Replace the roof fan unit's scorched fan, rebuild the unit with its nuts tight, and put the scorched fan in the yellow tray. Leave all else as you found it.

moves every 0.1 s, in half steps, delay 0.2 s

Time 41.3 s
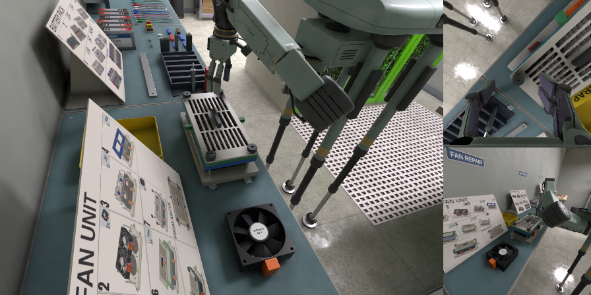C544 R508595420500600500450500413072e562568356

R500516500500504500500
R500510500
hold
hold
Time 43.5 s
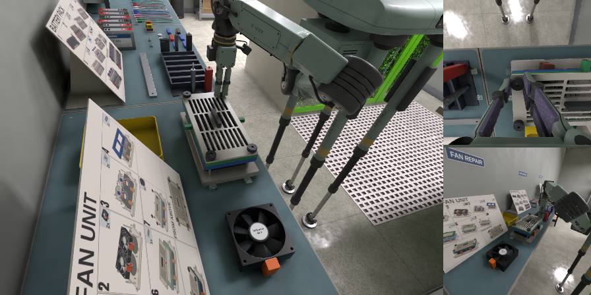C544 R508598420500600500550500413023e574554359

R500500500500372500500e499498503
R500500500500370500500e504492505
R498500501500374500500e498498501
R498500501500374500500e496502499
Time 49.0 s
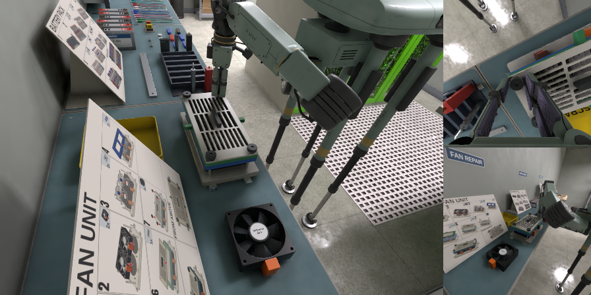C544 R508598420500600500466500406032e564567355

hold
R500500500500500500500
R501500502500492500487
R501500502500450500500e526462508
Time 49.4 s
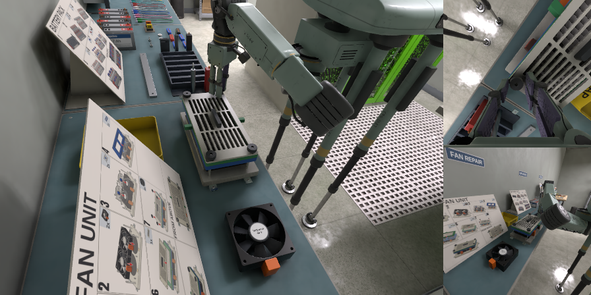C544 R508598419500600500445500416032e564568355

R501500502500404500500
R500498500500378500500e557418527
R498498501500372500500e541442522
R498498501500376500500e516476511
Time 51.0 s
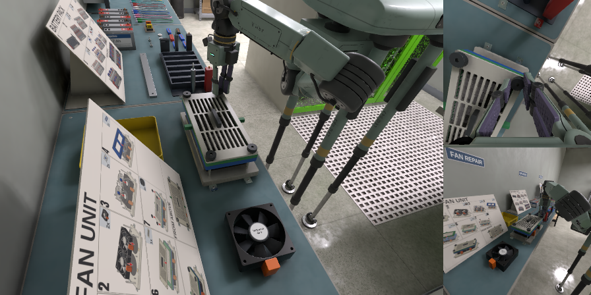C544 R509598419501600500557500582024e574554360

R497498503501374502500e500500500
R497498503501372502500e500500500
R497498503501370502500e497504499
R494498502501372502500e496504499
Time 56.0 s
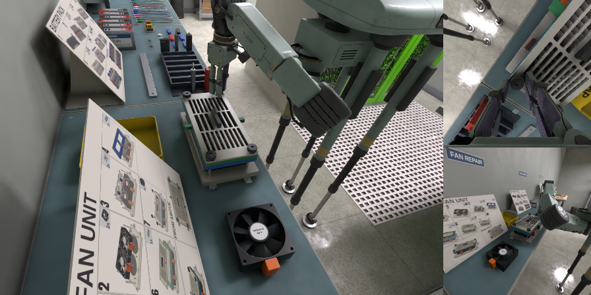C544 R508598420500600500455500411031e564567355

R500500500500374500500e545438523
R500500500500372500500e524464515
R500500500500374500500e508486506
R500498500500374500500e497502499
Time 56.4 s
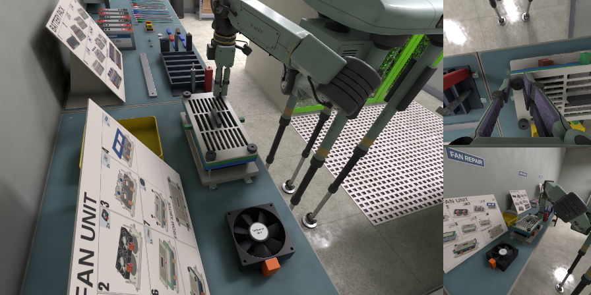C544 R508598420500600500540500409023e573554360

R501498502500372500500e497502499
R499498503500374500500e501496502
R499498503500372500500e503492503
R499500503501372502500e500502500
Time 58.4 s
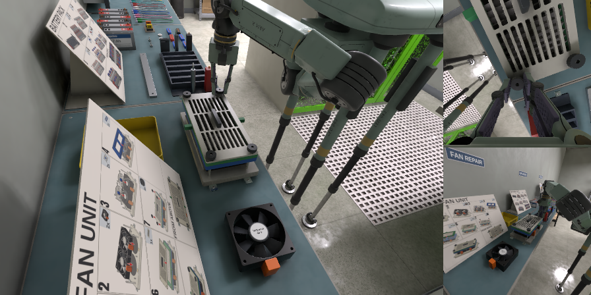C544 R509598420501600500401501485023e575552361

hold
hold
R497498499501500502500
hold
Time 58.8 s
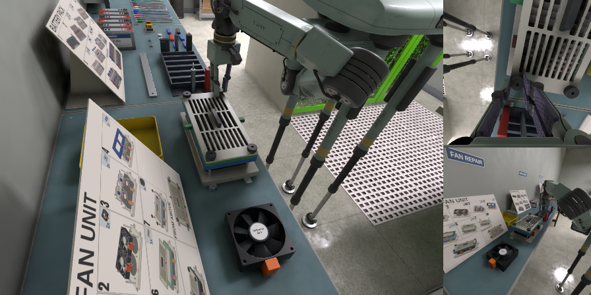C544 R508598420501600500413501451023e575552361

R500500500500500500500
hold
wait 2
R497500499501550502510
R497498499501600502509e455564473
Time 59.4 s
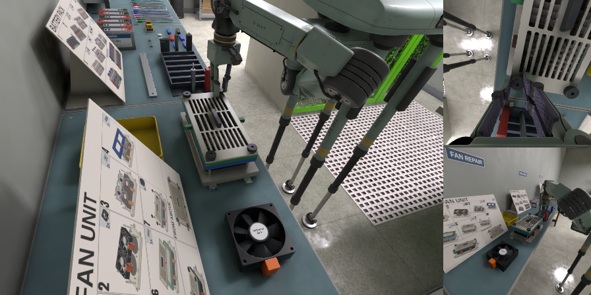C544 R509598420500600500413501451023e575552361

R497500499500624500500
R498500501498628501500e459550484
R500500500498628501500e484518495
R502500499498626501500e498500501
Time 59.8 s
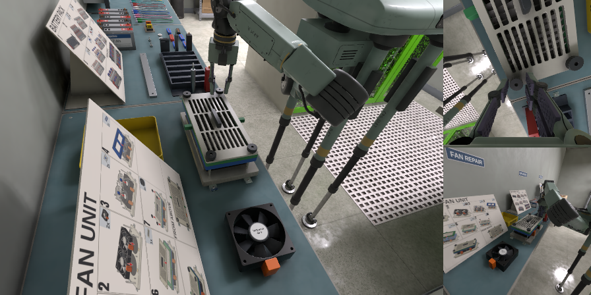C544 R508598420500600501404500526032e567564356

R500502500500628500500e500500500
R498502501500628500500e498500501
R500500500500626500500e498500501
R500498500500626500500e503492503
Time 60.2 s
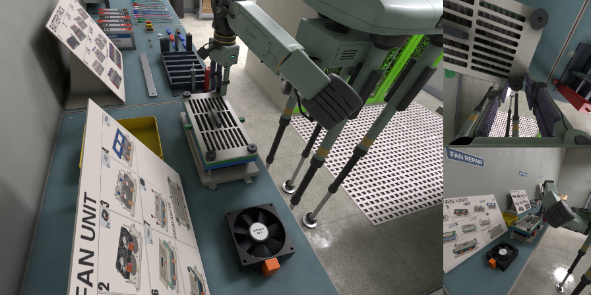C544 R508598420500600500460500592032e566564356

R500500500500626500500e505492503
R500500500500624500500e500500500
R500500500500628500500e495506497
R500500500500628500500e496504499
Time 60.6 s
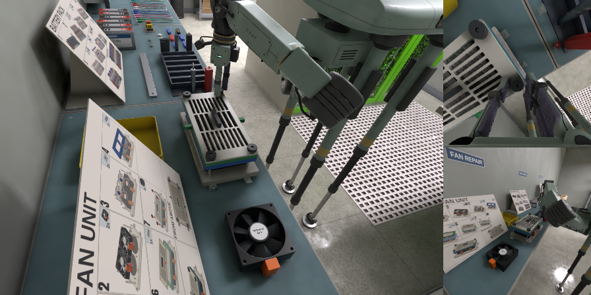C544 R508598420500600500546500589032e567563356

R500500500500626500500e497502499
R500500500500626500500e500500500
R500500500501628502500e502502499
R500500500501628502500e502502499
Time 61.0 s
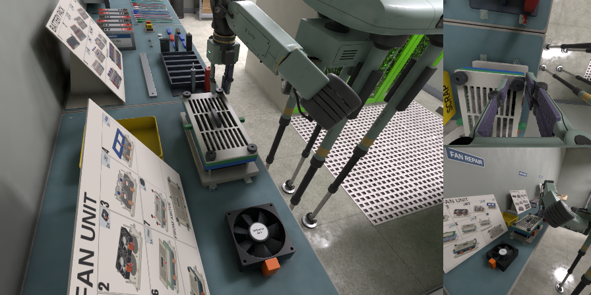C544 R508598420501600500598499521032e566564356

R500500500500626500500e504494501
R500500500498626501500e503492503
R500500500500626500500e503498501
R500500500500626500500e497504499
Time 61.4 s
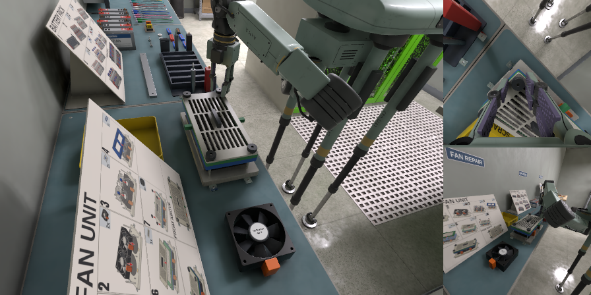C544 R508598420500600500577500436032e566564356

R500500500500626500500e495508497
R500500500500626500500e493508498
R500500500500628500500e495508497
R500500500500620500500e484518497
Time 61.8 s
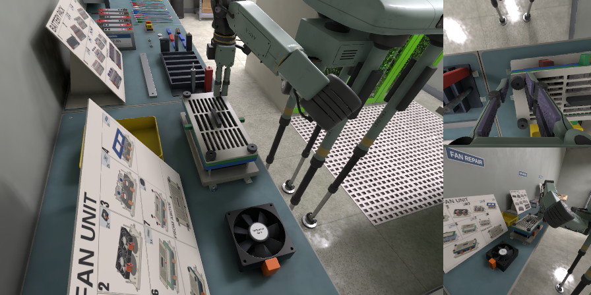C544 R508598420500600500500500400032e566565356

R500500500498576501500
hold
R500500500500504500500
hold
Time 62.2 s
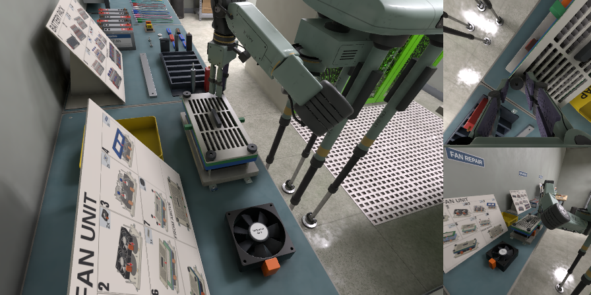C544 R508598420500600500445500416032e563568355

R500500500500492500486
R500500500500450500500
R501500502500406500500e547438516
R502500499500380500500
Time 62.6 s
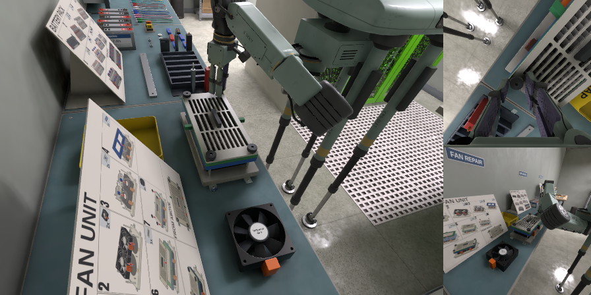C544 R508598420500600500456500410027e564566356

R500498500500374500500e548434524
R500498500500374500500e520472510
R501498502500372500500e503492503
R501498502500372500500e500500500
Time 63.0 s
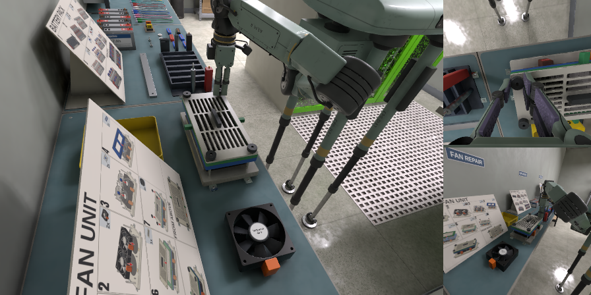C544 R508598420500600500539500408023e573554360

R501498502500374500500e503494503
R501498502502372499500e497502499
R499498504503370501500e497502499
R499498504501372502500e500500500
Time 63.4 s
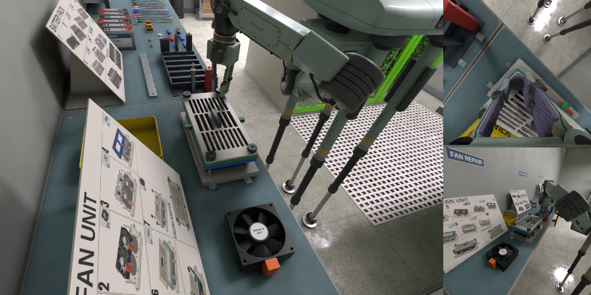C544 R508598419501600499596499474023e573554360

R499498504501372502500e503496503
R497498503501374502500e497502499
R497498503503374501500e497506497
R497498503503376501500e497504499
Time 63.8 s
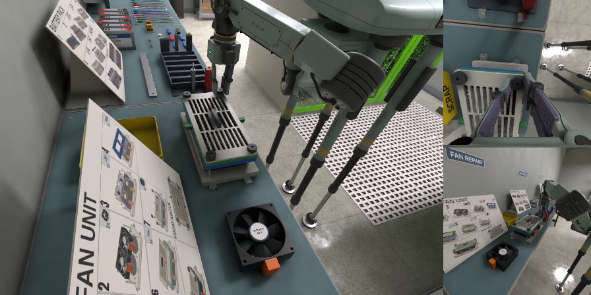C544 R509598419501600499580500559023e574554360

R497498503501376502500e500500500
R495498504501374502500e500500500
R495498504501372502500e497504499
R494498502501374502500e497504499
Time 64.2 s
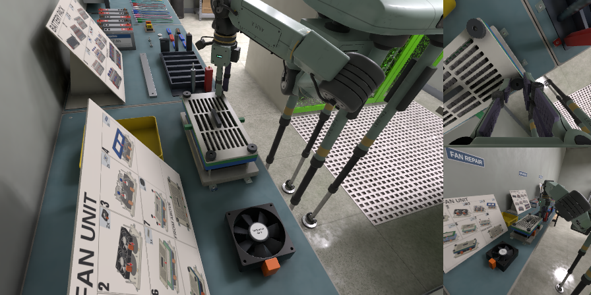C544 R509598419501600500505500600023e574554360

R494498502501374502500e499502498
R494498502499372503500e503496501
R494498502499372503500e497502499
R496498501499372503500e497502499
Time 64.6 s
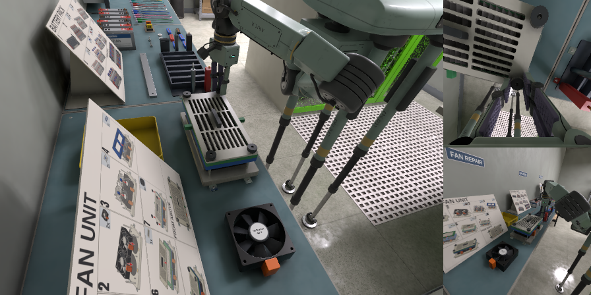C544 R509598420501600500426500567023e574554360

R496498499501374502500e506488506
R496498499500374500500e514478510
R496498499500382500500e512480511
R496498499500422500500e504492505
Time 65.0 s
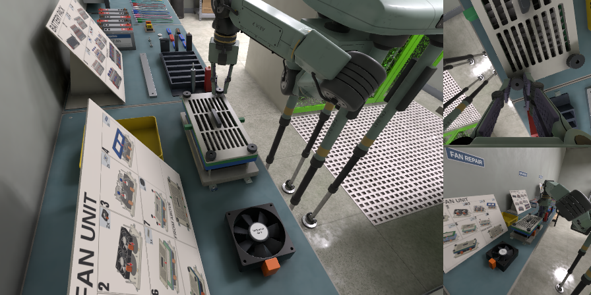C544 R509598420500600500401500484023e575552361

R497498499500466500500
hold
hold
R497498499500548500510
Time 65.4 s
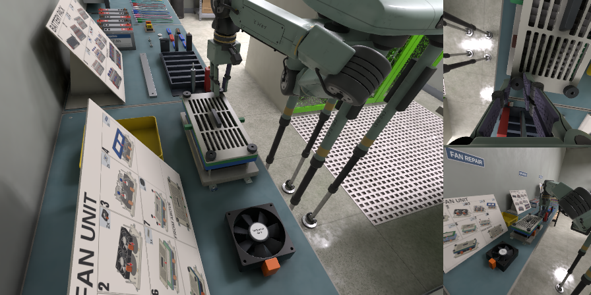C544 R508598420500600500413500451023e576551362

R497498499501594502509e455564471
R497500499501620502500
R500502500498620501500e456556481
R501500502498618501500e479522494
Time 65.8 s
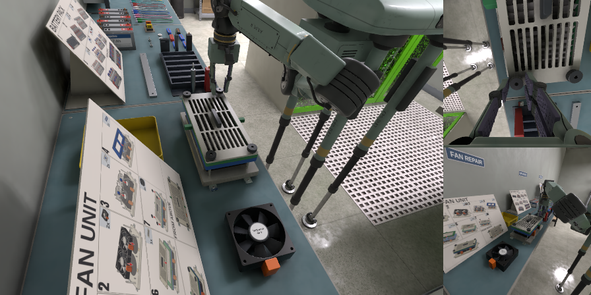C544 R508597420500600501400500500032e569561357

R501500502500618500500e491508499
R500500500500618500500e498500501
R499500498500618500500e498500501
R500500500498616501500e501496502
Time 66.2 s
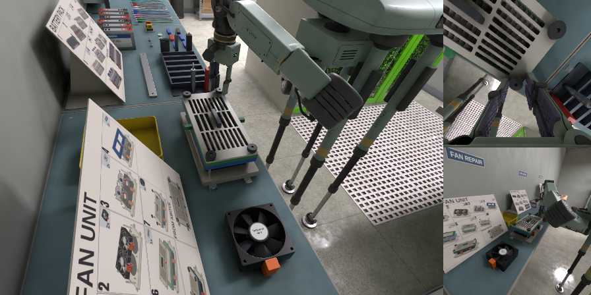C544 R508598420500600501434500575032e566564356

R500500500500620500500e503496501
R500500500500618500500e501496502
R500500500500618500500e503496501
R500500500500618500500e497502499
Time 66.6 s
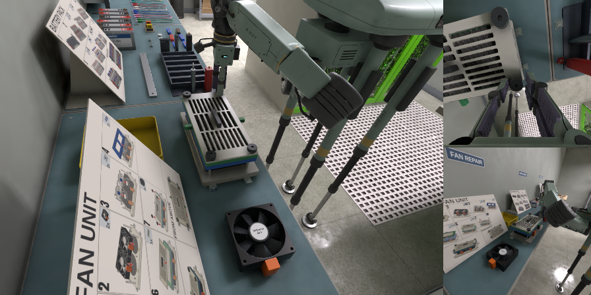C544 R508597420500600500510500600032e567563356

R500500500500618500500e500500500
R500500500500618500500e499502498
R500500500500620500500e500500500
R500500500500616500500e497504499
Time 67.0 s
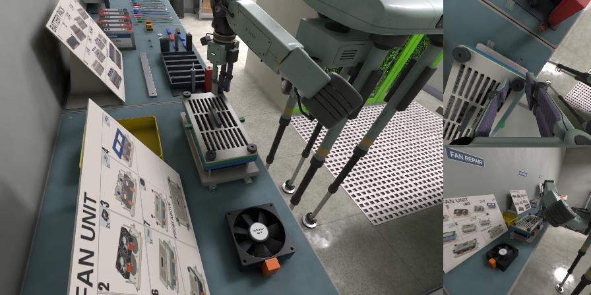C544 R508598420500600500581500559032e566563356

R500500500500618500500e502500499
R500500500500618500500e499504498
R500500500500618500500e502500499
R500500500500618500500e499502498
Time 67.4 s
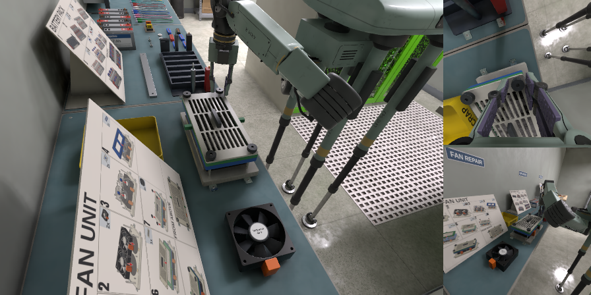C544 R508597420500600500598500480032e566564356

R500500500500618500500e502498499
R500500500500616500500e504496501
R500500500500610500500e500502500
R500500500500572500500e497504499
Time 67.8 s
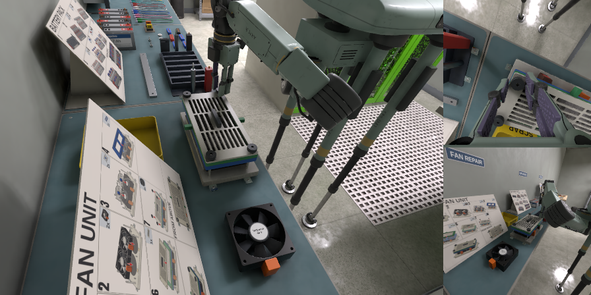C544 R508598420500600500552500414032e566564356

R500500500500530500500
hold
R500500500
R500500500500492500487
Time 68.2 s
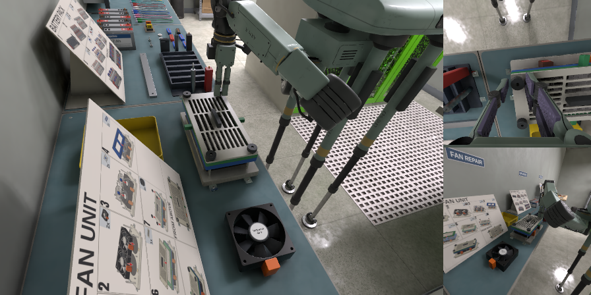C544 R508597420500600500522500402032e566564356

R500500500500454500500
R500500500500410500500e544440519
R500498500500386500500e542442520
R501498502501382502500e526464515
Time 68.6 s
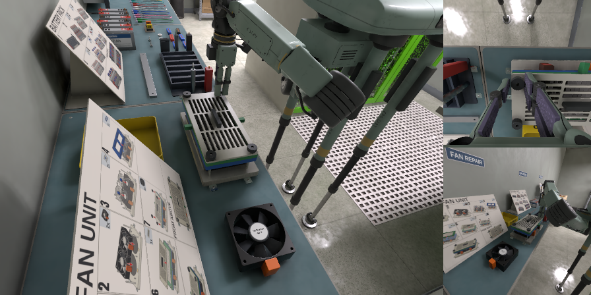C544 R508598420500600500550500413024e570559358

R501498502500382500500e508488506
R499498503500384500495e503496501
R499498503502382499500e501498502
R499498503503382501500e497504499
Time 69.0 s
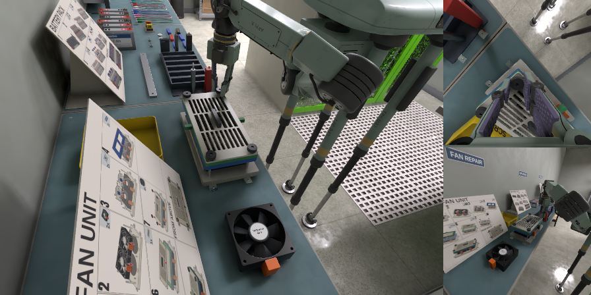C544 R508598419500600499598499478023e573554360

R499498503501380502500e494508496
R497496503501382502500e496504499
R497496503501382502500e497504499
R497496503501382502500e503496501
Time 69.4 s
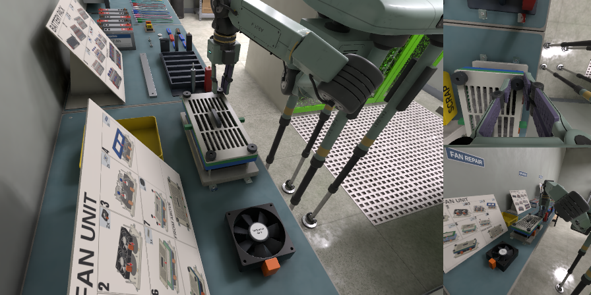C544 R509598419501600499581500558023e573554360

R497496503501382502500e500498500
R497496503501382502500e503496501
R497496503501380502500e501498502
R494496502501382502500e498502501
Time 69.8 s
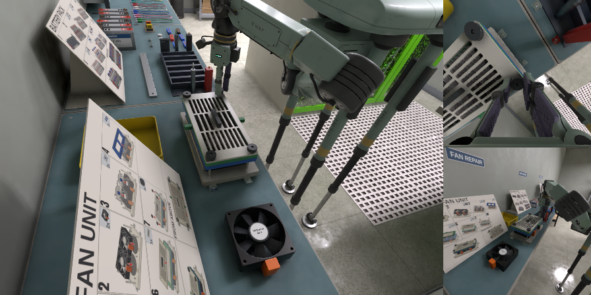C544 R509597419501600500511500599023e573554360

R494496502501380502500e495508497
R494496502499384503500e497502499
R496496501499384503500e497500499
R496496501499382503500e503494503
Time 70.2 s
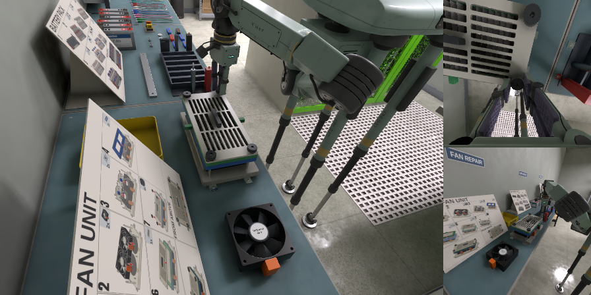C544 R509597420501600500434500575023e573554360

R496498499501380502500e501498502
R496498499500380500500e503496501
R496498499500384500500e514478510
R497498499500390500500e516476511
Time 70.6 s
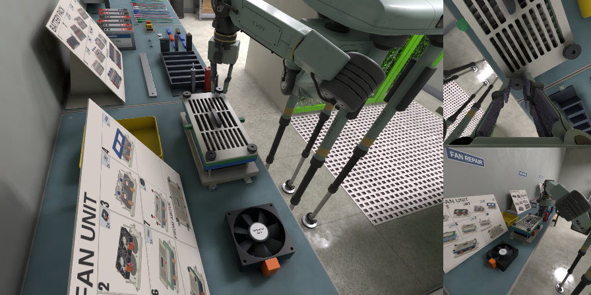C544 R509597420500600500400500502023e574554360

R497498499501428502500
hold
Re498502501
R498500501498500501500
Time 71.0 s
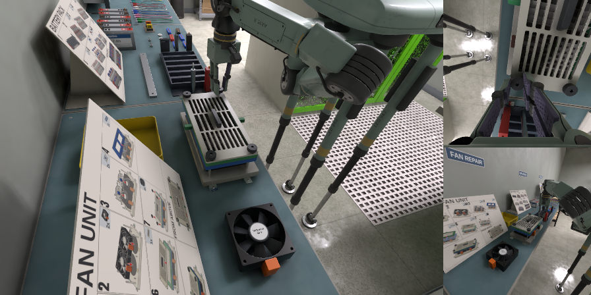C544 R508597420500600501413500451023e577550362

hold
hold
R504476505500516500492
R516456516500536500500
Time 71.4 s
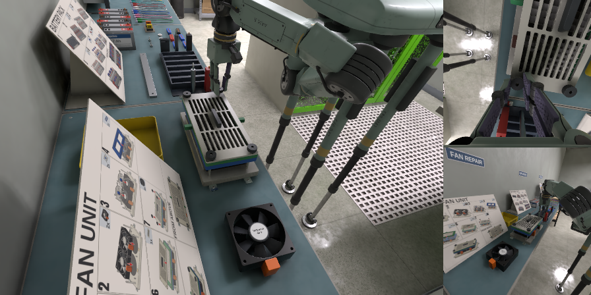C544 R508597420500600500413500451023e576550362

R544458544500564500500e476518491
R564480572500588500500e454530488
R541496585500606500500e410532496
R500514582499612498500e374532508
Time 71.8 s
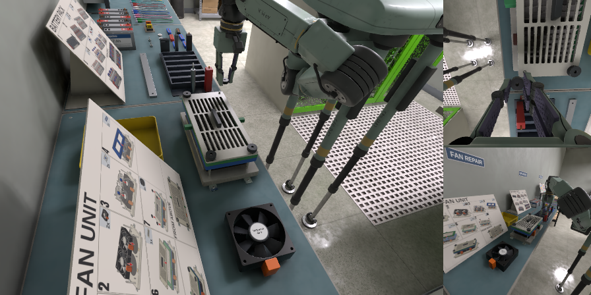C544 R516590428499600500401499488024e572553361

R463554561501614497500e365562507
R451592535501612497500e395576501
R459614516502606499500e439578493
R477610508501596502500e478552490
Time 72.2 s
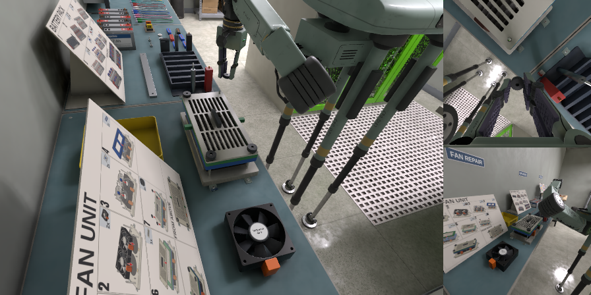C544 R512599440501600500421501562023e548563362

R492586503501570504500e498538488
R498560501501544504500
R499540498501522502500
R500528500
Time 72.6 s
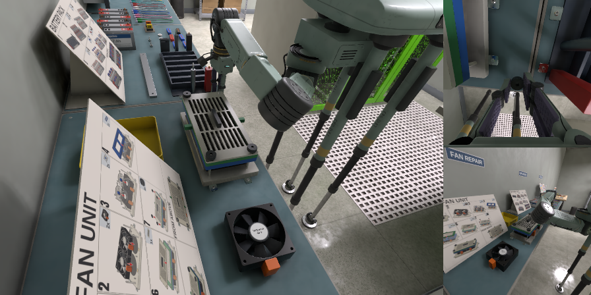C544 R509618442500600500463500593023e544573360

hold
R502504499
hold
hold
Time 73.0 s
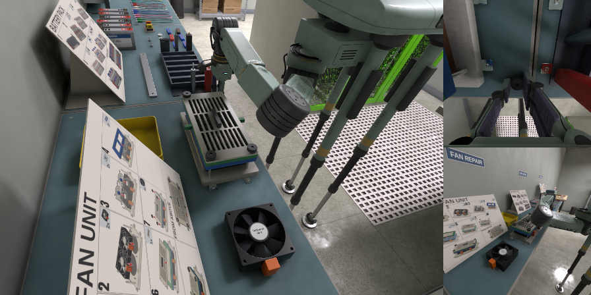C544 R509621442500600500467500594023e544575359

R500502500500500500518
hold
hold
hold
hold
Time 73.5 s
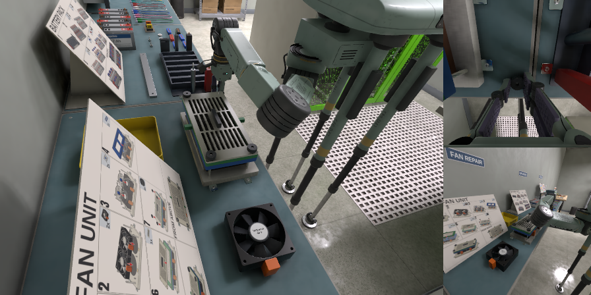C544 R509621442500600500467500594030e544575359

hold
R499486498500510500500
R499460498500530500500e508474504
R500428494500556500500e511462507
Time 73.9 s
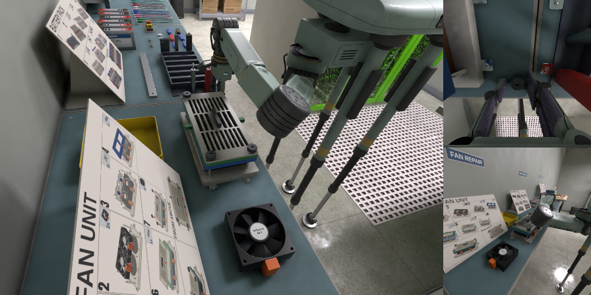C544 R509621442500600500467500594041e544575359

R503400489498578501500e516450510
R504388475500590500500e525454506
R508386460500596500500e539456502
R513402432499600498500e562468490
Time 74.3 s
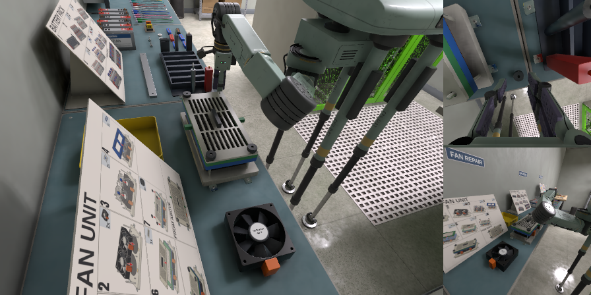C544 R509605440500600500509500600041e547566361

R518434408497600499500e585488478
R522462387498600501500e609504472
R527486384500596500500e618512476
R529496379500596500500e621514483
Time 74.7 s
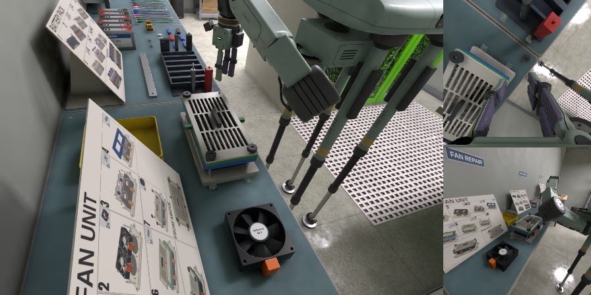C544 R512588425500600500571500570041e564563357

R533502377497596499500e617516491
R533502377497596499500e604520497
R534502379498596501500e594520503
R534500381498596501500e590510510
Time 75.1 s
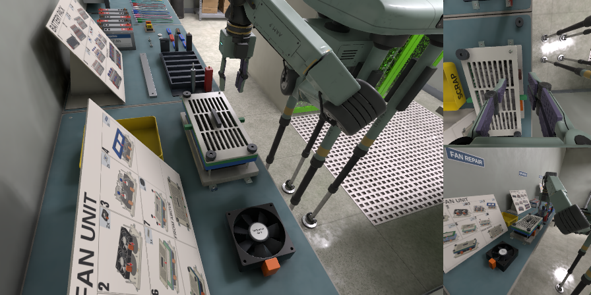C544 R518587401500600501600500510041e587567355

R534502381498594501500e583500517
R533504384497592499500e571498519
R532510386498590501500e558504517
R529518398496584501500e547506514
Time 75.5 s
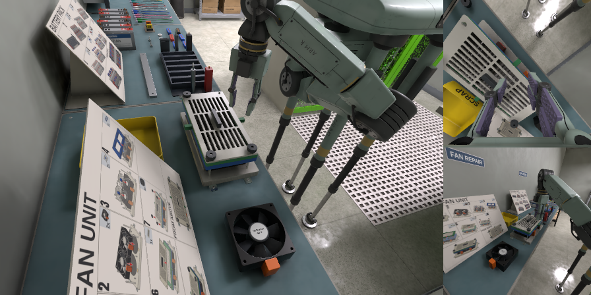C544 R525587376500600501584501446041e604569357

R522528419496570501500e540502514
R515536442497554499500e535494516
R509540470497536499500e528488516
R503536489498518501500e524484515
